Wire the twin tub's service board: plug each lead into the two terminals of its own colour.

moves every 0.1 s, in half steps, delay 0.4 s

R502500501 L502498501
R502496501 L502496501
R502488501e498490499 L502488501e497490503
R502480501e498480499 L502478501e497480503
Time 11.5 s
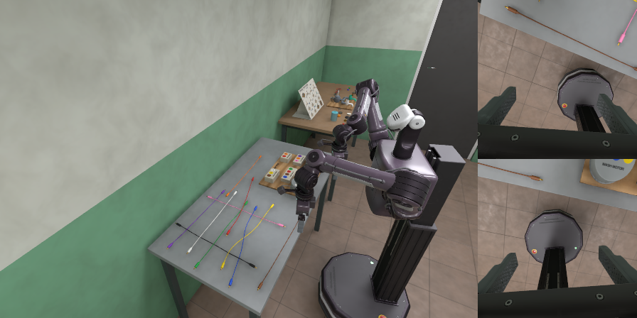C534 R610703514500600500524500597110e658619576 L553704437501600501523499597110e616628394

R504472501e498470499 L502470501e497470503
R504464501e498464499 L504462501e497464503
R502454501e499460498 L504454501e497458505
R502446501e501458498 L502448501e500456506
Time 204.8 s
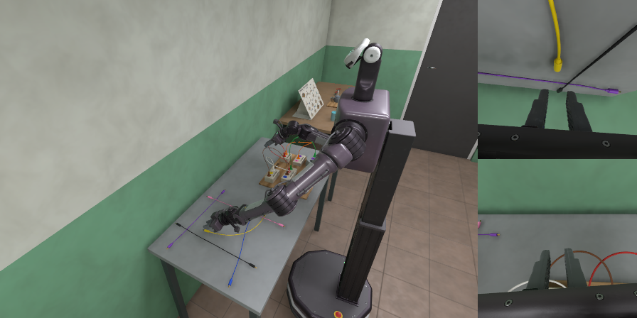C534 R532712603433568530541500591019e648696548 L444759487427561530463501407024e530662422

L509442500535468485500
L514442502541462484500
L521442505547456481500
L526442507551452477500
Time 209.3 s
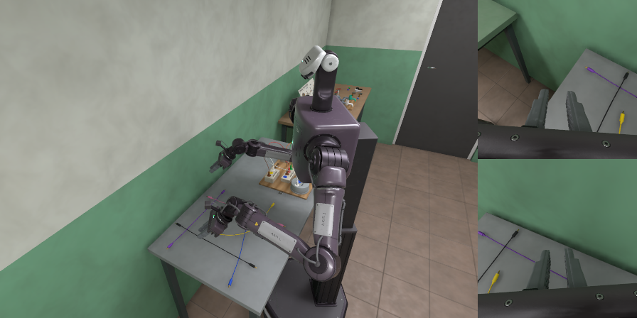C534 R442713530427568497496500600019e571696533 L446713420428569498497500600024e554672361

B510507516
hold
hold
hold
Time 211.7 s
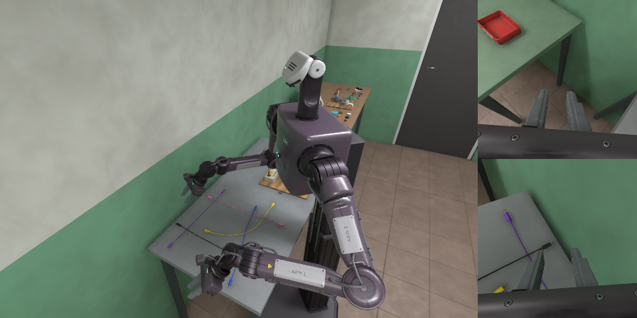C534 R418728500438578495448464577036e536693537 L448712368428568488483500599024e568658340

R482554497554456488500
R480554495554456488500 L504500501
R482556495554456488500
R484552496554454488500
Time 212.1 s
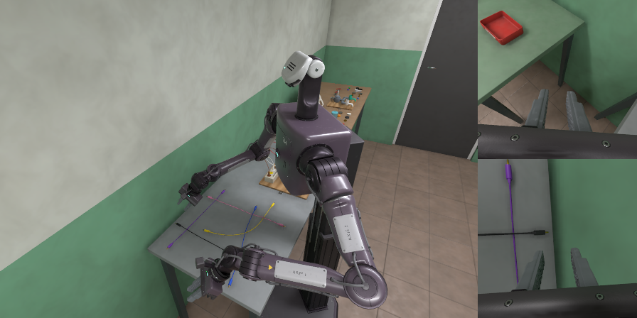C534 R412743500445583513422444529036e514685547 L448712367428568487483500599024e568657339

R487548494554454488500
R488542496554456488500
R492534497552458487500
R496522497548462489500
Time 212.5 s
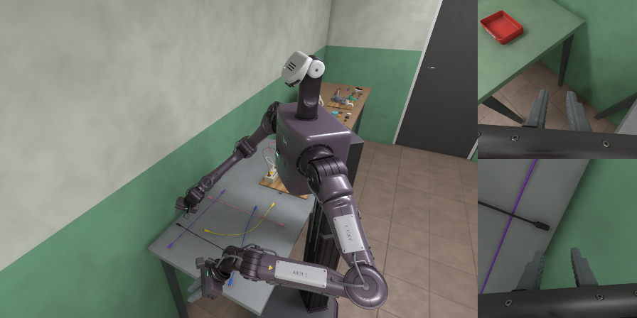C534 R408755499446579529416451478036e498679542 L448713367428568487483500599024e569656339

R498514498542466492500
R500508500533470493500
R502502500527476494500
R502500500521482495500
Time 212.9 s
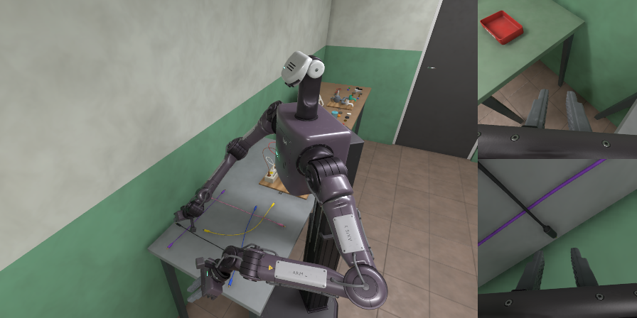C534 R405763498442570541427476437036e489675531 L448713366428568487483500599024e569656339

R502500500517488496500
R502498500510494497500
hold
R502498502500498500500
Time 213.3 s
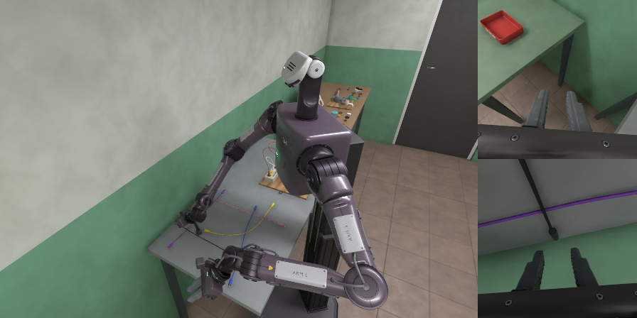C534 R405764498436563544440495420036e486673527 L448713367428568487483500599024e569656339

hold
hold
hold
hold
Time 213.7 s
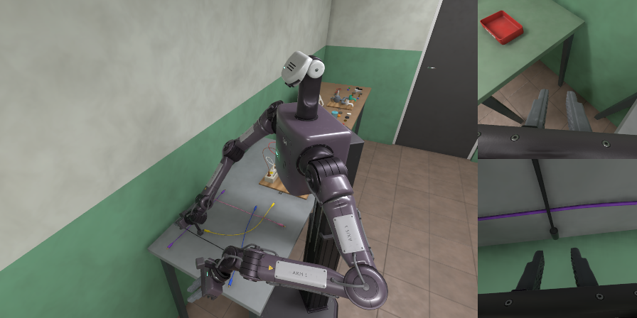C534 R405764497436562545442500418036e485672526 L448713366428568487483500599024e569656339

hold
hold
L501498504
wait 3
R499502504
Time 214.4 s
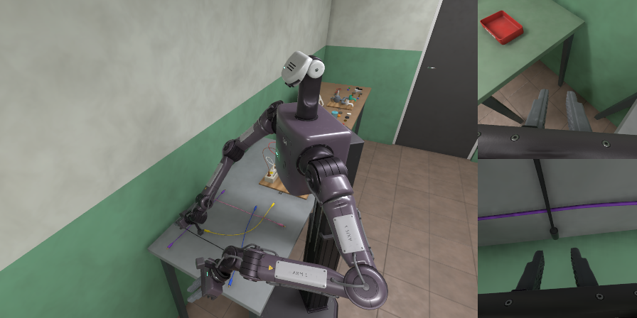C534 R405764497435562545443500418036e485672526 L448713367428568487483500599024e569656339

R499506506
R497514508500498500500
R497522510
R497526508500498500500
R499526504
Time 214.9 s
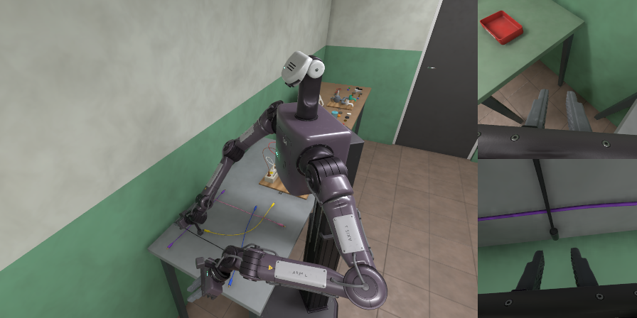C534 R404765498435562545443500418036e485672526 L448713367428568487483500599024e568657339

R501518504
R502512502500500500478
hold
hold
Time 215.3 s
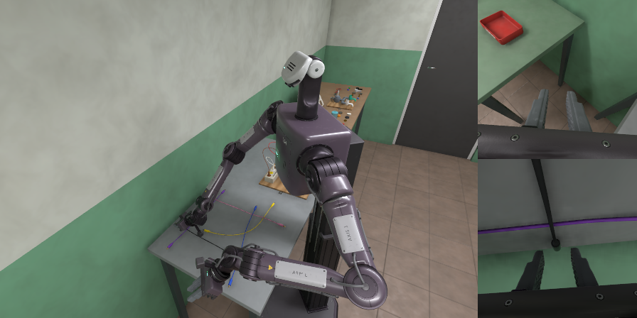C534 R403771499435562544444500417036e486674521 L448713367428568487483500599024e568657339

L502498502
hold
R503500505
R503500507500500500486
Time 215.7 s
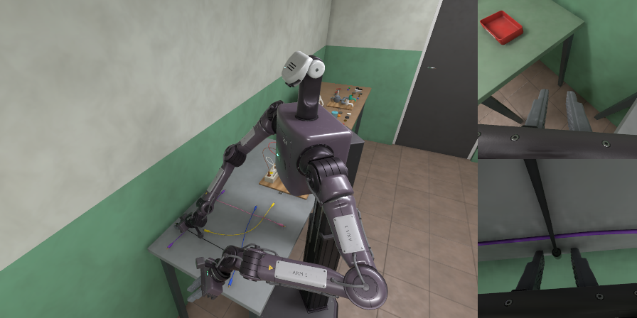C534 R403772499435561545444500417035e487675519 L448713367428568487483500599024e568657339

hold
hold
hold
hold
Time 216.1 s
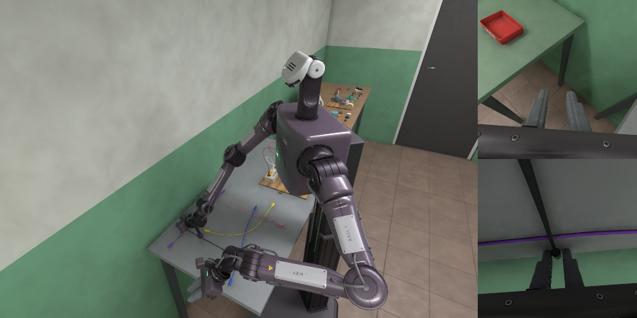C534 R403772499435562544444500417011e487675519 L448713367428568487483500599024e568657339

R503496505
R503490505
R500482502500496500500
R500476500500492500500
R509468493500490502500
R519454479498486502500
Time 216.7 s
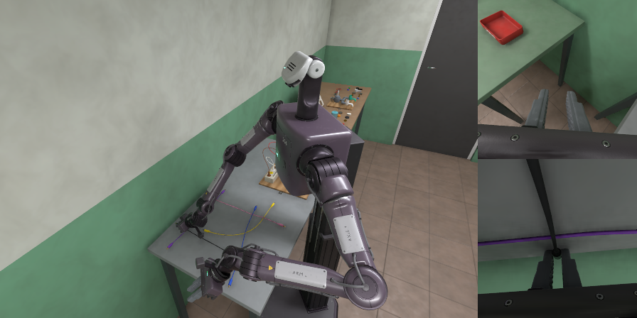C534 R403772499435562544444500417011e486675520 L448713367428568487483500599024e568657339

R538426449498484500500
R558400421500484500500
R576378396502484500500
R588368381502482500500
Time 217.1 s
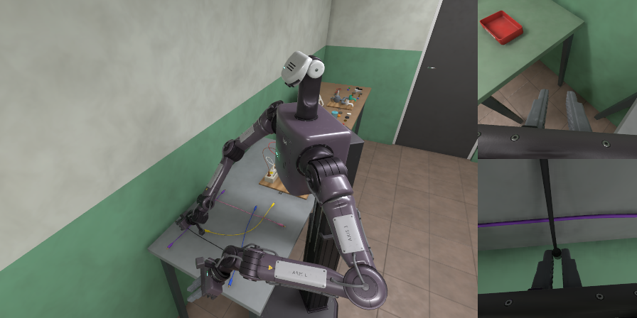C534 R404766497432561540449500414011e485672526 L448713367428568487483500599024e568657339

R591362374500482500500
R591362374500484500500
R580382392500488500500
R563410416500490500500
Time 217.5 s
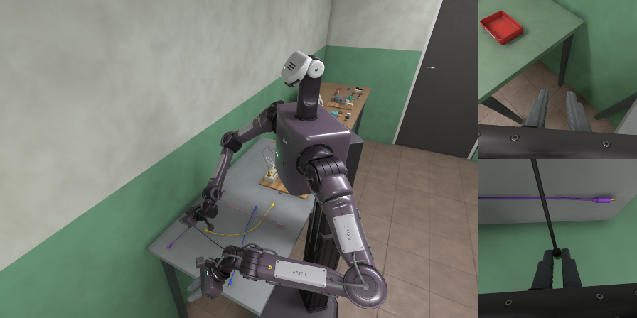C534 R418743478427562530461500408011e483666537 L448713367428568487483500599024e568657339

R538446449
R517476480
R507494497
R502498502500498502500
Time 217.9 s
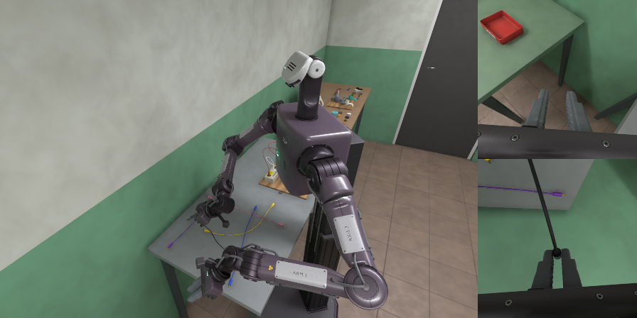C534 R437714451424562521473500404011e485671529 L448713367428568487483500599024e568657339

R502500502
R502500502500500500500
hold
hold
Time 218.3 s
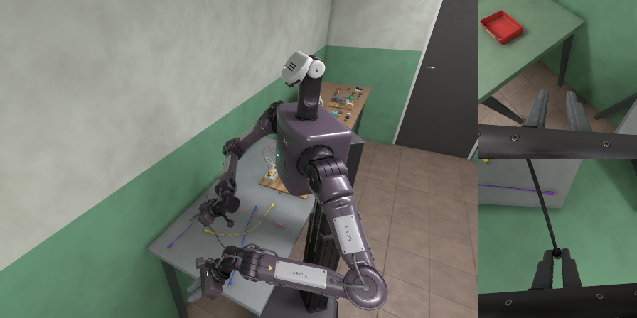C534 R439711448424562520474500403011e485672527 L448713367428568487483500599024e568657339

B497497500
B491491499
B482483498
B474475497
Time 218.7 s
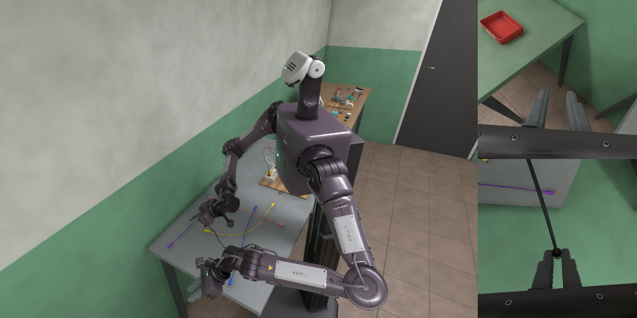C534 R439711448424562520474500403011e485672527 L448713367428568487483500599024e568657339

B468468496
B463463496
B458459496
B455456495
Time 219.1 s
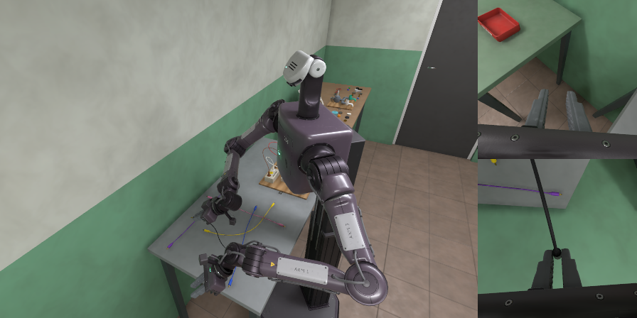C534 R443712454424562521473500404011e488672532 L451713372428569488483500599024e571657343

B454454495
R502498500 B454454495
B455456495
B457458495
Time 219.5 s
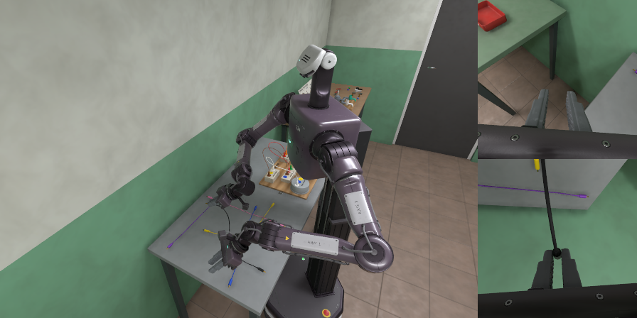C534 R460711479424562522472500404011e507672557 L467713398428568489485500599024e587657367

B461462495
B466466496
B472472497
B479479498
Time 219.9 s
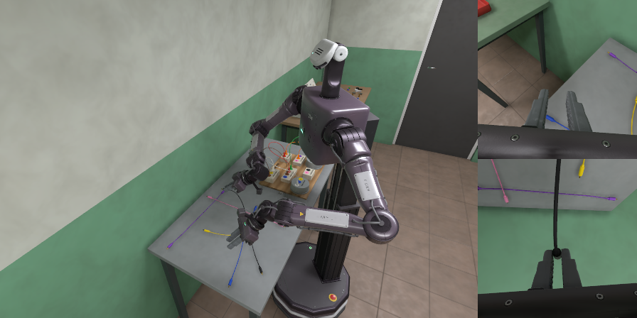C534 R474711501425562523471500404011e520672575 L481712420428568490486500599024e598657385

B487487498
B495495499
hold
hold
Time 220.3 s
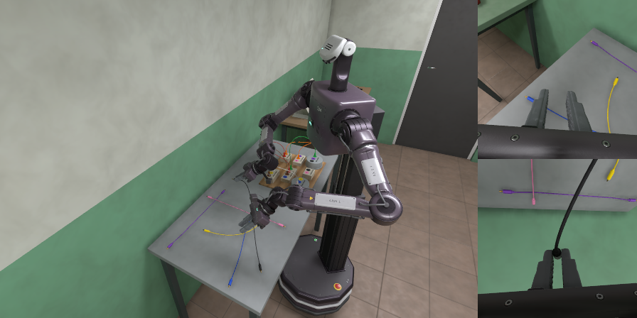C534 R487711519425562524470499405011e534672593 L492712437427568490487500599024e609657402

hold
hold
hold
hold
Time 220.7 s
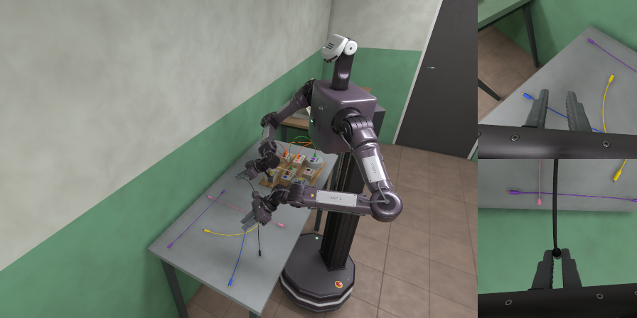C534 R487711521425562524469500405011e537672597 L492713439428568491487500599024e612657406

hold
hold
hold
hold
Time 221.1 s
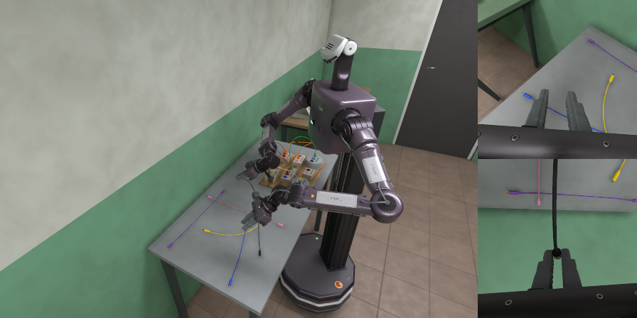C534 R488711521425562524469500405011e537672597 L493712439427568491487500599024e612657406

hold
hold
hold
R502510502 L504502502498502498512
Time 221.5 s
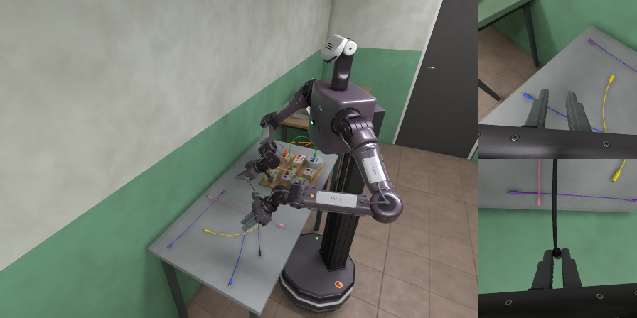C534 R488711521425562524469500405011e537672597 L493713439428568491487500599024e612657406

R502522502 L506508505494506495500
R502542504 L509516507489510491500
R499562512 L513526509485514487500
R493574531 L519536512480518482500
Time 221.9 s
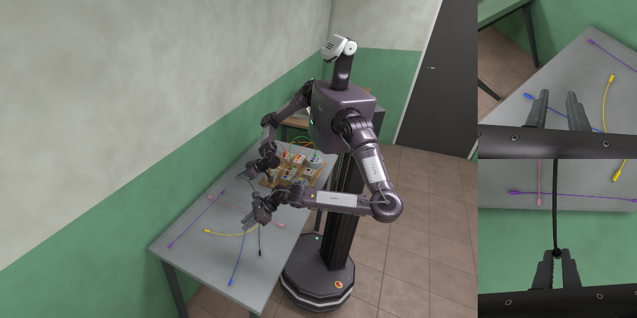C534 R488711521425562524469500405011e537672597 L493713439428568491488500599024e612657406

R487580549 L523544512474524477500
R484584565 L525552514467530471500
R481584574 L527556517463534466500
R480578576 L527558517461536464500
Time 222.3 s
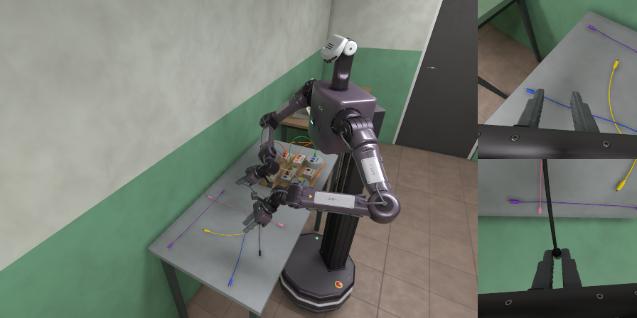C534 R487725524425561524469500405011e536670598 L496719441434574490499512599036e609659407

R483568571 L527560515460538462500
R487548553 L527560515458538462500
R493528535 L527560515458540462500
R498512518 L525558516458540462500
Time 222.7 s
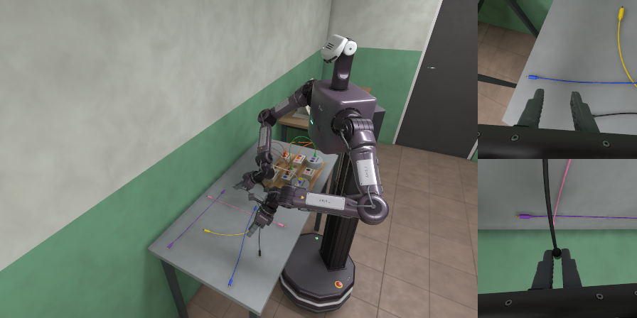C534 R484741537425561524469500405011e534666602 L500730443448584485525532591036e604663409

L525558516458538462500
R502498500 L525558516458538462500
L521556514458538462500
L517550514460538462500
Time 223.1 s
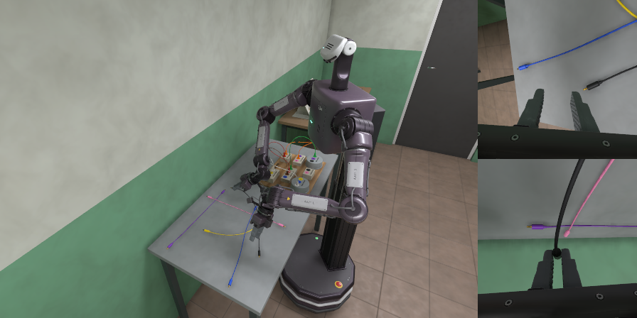C534 R481751547425562524469500405011e532663605 L506743446466589470561545565036e593671417

L515544512460538462500
L511534509461536466500
L507522507465534468500
L504514502469528471500
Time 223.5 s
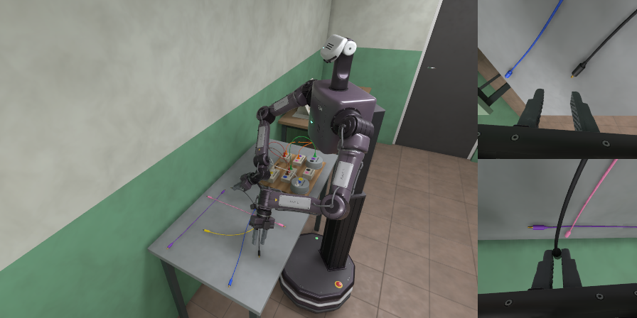C534 R481751547425562524469500405011e532663605 L510756450480584449588538528036e581677428

L502508502472524475500
L500500502480520482500
L502498502485514487500
L502498500491508493500
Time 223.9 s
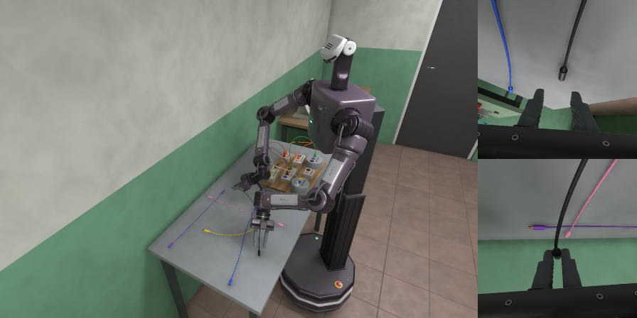C534 R481751547425562524469500405011e532663605 L512764451484570430599513491036e570680442

L502498500496504496500
L502498500498502498500
hold
hold
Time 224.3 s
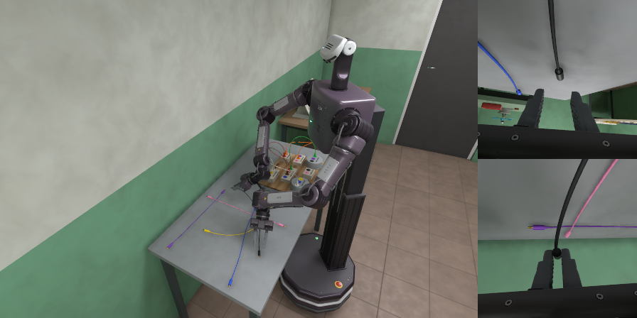C534 R481751547425562524469500405010e532663605 L511764451483562424598501479036e566681447

hold
L502500498
L502504496
L503514494
L501522492500500502500
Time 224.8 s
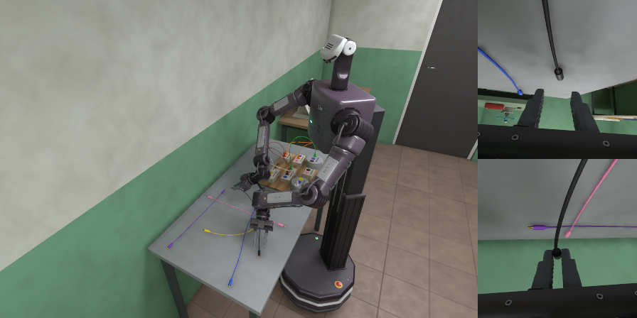C534 R481751547425562524469500405010e532663605 L511764451483562423597500478036e566681448

L501524494
L500524498
L502518498
L502510498502500500478
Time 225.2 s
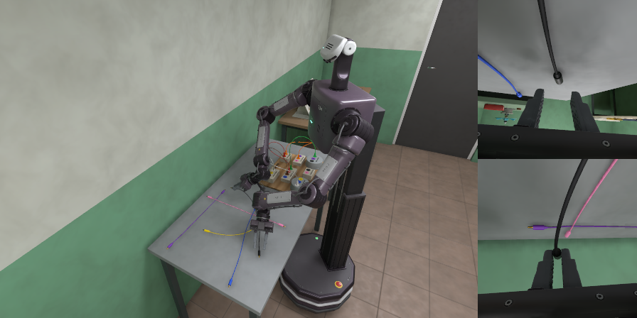C534 R481751547425562524469500405010e532663605 L511767450483561423597500478036e565680448

hold
L502500500500500500500
hold
hold
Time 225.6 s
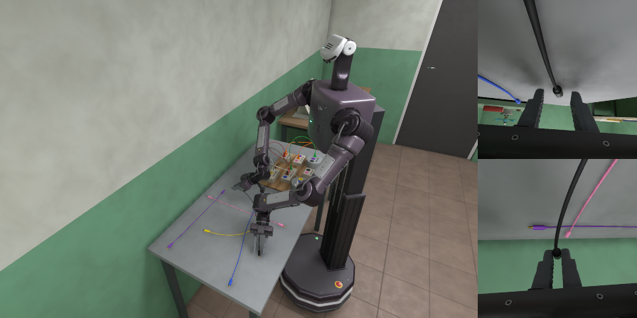C534 R480751547425562524469500405010e532663605 L511772449482561423597500478036e563679450

hold
L502498500500500500486
hold
hold
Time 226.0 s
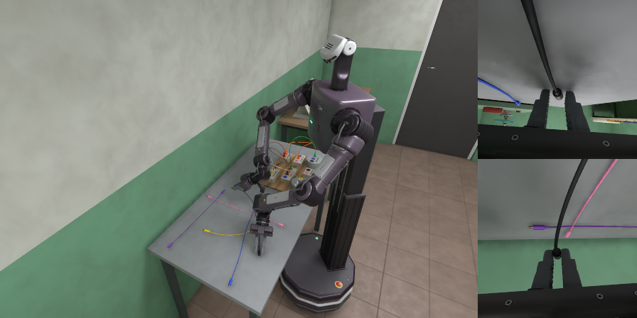C534 R481751547425562524469500405010e532663605 L511772449482562423597500478014e562679450

hold
L504498500
R502494500 L504494500
R502488500 L502488500
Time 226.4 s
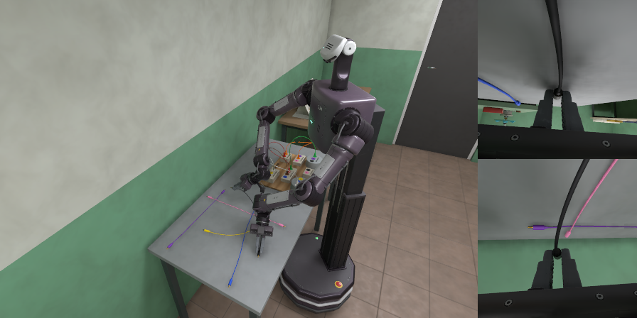C534 R481751547425562524469500405010e532663605 L511772450482562423597500478011e562679450

R502482500496504502500 L502484500504496504500
R502480502490508501500 L504482500507492509500
R502486502484514500500 L504482498513488511500
R504490502478518502500 L502482502519484516500
R504488504472524503500 L500480504522478522500e513496471
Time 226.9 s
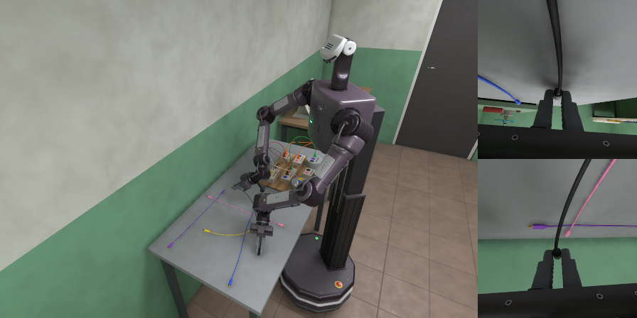C534 R481750547425562524469499405010e533662607 L511771450482562424598501478011e563679448

R502484504465530505500 L495474508528472527500
R501482506457536506500 L491466511535468530500
R501478508451540505500 L488458515539464534500
R501474508447544505500 L484448519538462538500
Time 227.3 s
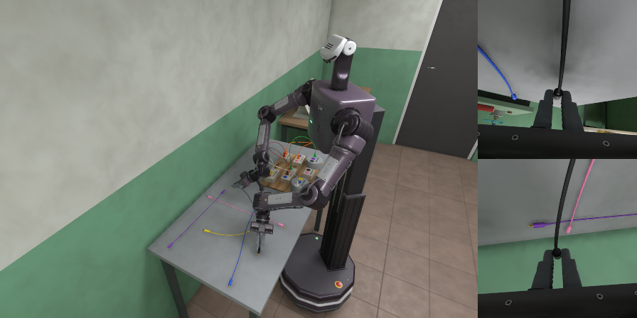C534 R481747548427564524458486410010e536664611 L511767450483569429599513490011e567679442

R501470508443546507500 L482440522540460538500
R501466508443548507500 L480436524542460538500
R501464508443548505500 L477436526540462538500
R501466508443546506500 L477438528540462538500
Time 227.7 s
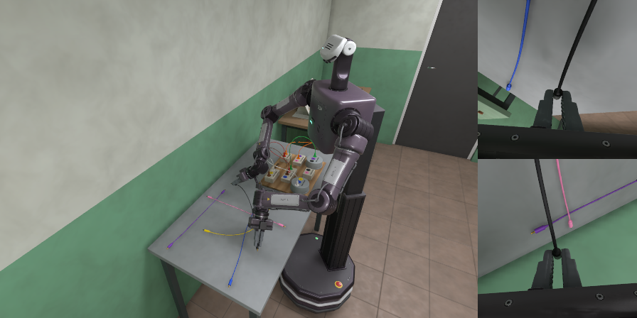C534 R480743549431569522439461431010e541667616 L509761452482580443593532516011e573679435

R499466508443548506500 L477438526542462538500
R499464506443548506500 L477436526542462538500
R501464506443548506500 L477436528540462538500e527482470
R500464504443546506500e566538486 L475438530540460538500
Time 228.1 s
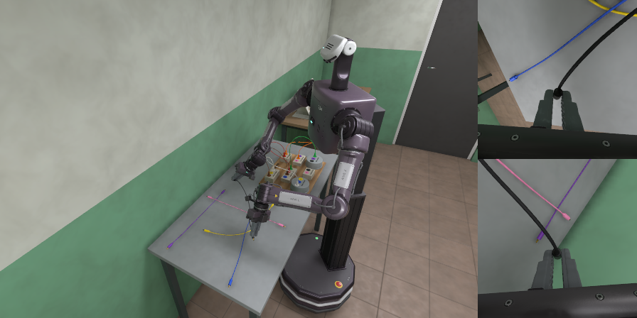C534 R480736550435575515424438479011e552673622 L504747457472588463571545555011e584680429

R500464504443546505500e567540476 L475438530540462538500
R499464506445548505500e559534476 L477438526539466536500
R497464506445548507500 L478442524535468534500
R500466504449544507500 L480450522528474527500
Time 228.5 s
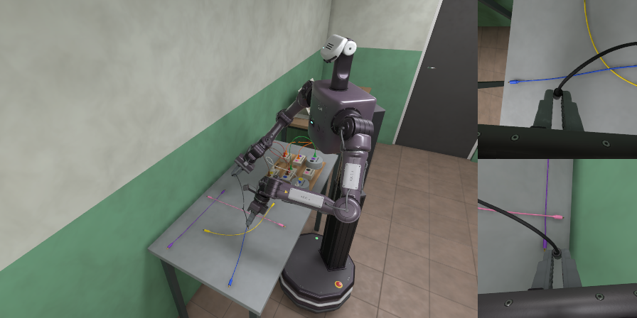C534 R480728552435576504432440542011e569681624 L498732464452586482532536588011e593677422

R498466504453538505500 L484458519522478522500
R498470504459534504500 L489468513518484518500
R500476502466528503500 L491476509513488513500
R500480502474522503500 L495486506507492507500
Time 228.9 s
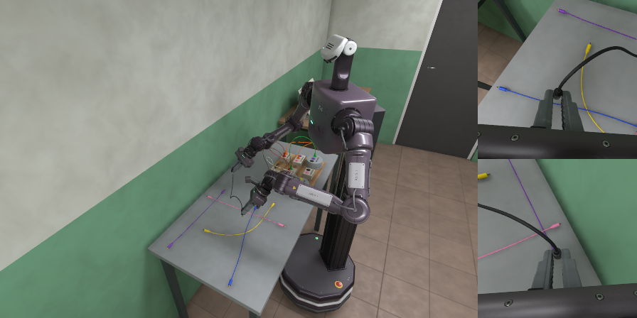C534 R480721553433574496453461579011e579686620 L493720469437577489503516599011e596673418

R500484502480518502500 L500494504
R500490502488512501500
R502494500494506501500 L502498502500500502500
R502496500496502502500
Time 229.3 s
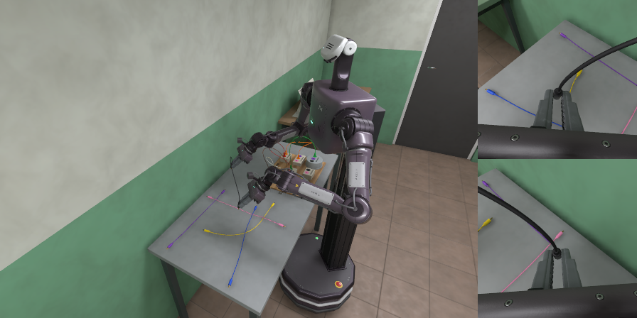C534 R479714553429570491480491597011e589691612 L489713472428569490487501599011e596671416

hold
hold
hold
hold
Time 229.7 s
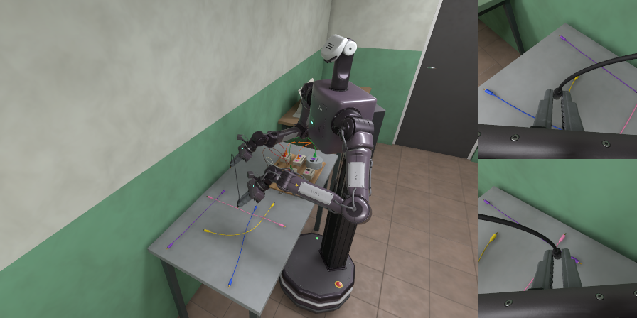C534 R479713554427568491487499599011e590692610 L489712472427568490487500599011e595671416

B495499494
B487498485
L506496503500500500500 B477496474
B467495464
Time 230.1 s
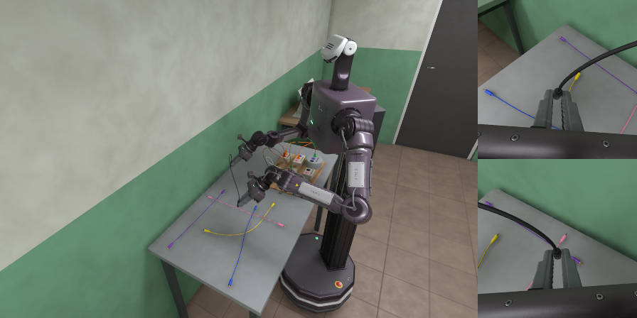C534 R479713553427568491487500599011e591692610 L489712472427568490487500599011e595671416

B458494455
B452493447
B446492440
B441493434
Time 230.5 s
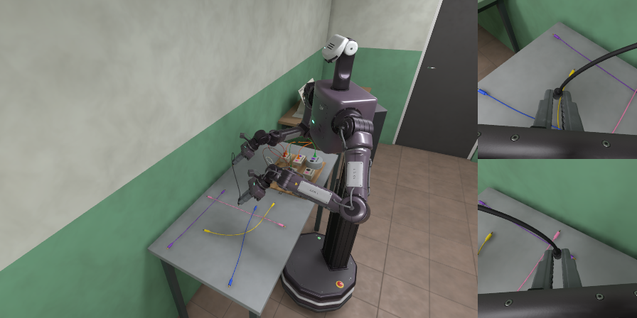C534 R486713563427568495493500600011e606692615 L492713481427568495492500600011e597671420

B437493430
B434492427
B433492425
B433493425
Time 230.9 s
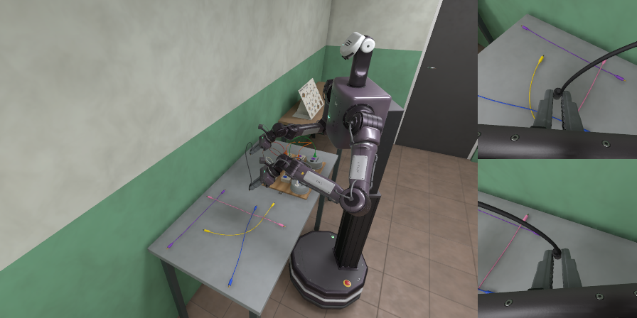C534 R512713587427568505507500600011e633692620 L506712505427568505507500600011e599671428

B435493428
B438492431
B443493436
B448493442
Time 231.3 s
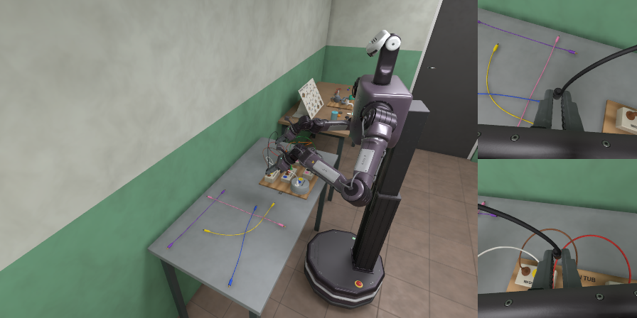C534 R562713617431568523532500595011e693692617 L535712539431568523532500595011e607671443

B455494450
B463495458
B472496467
B481496478
